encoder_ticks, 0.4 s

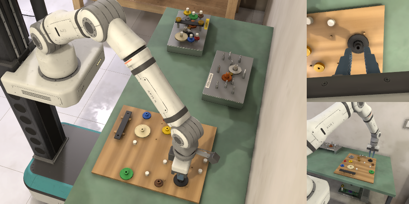R joints 26 50 80 0 50 -26, 634 -280 914, 0 1 -100, 0 -100 -1, 22. Torso joints 545. Base. Camera 714 -822 1893, -20 62 -76, 95 31 0
2345,2614,2958,2054,2621,1750,22,545,0,0,2048

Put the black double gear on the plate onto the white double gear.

2346,2620,2960,2051,2612,1751,22,544,0,0,2048
